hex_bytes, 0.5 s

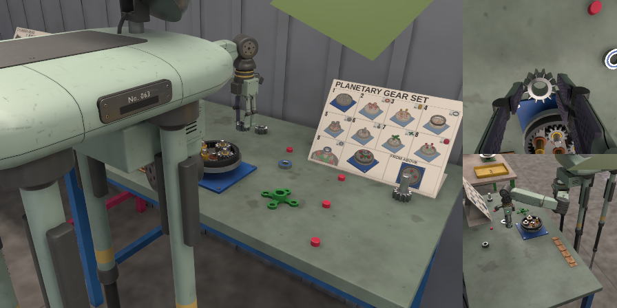R 45 476 1249, 0 100 1, 68 0 -73, 48. Base. Camera 600, 0 44 90, 100 -1 0

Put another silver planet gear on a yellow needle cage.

29981069280C8018B5B29800800800
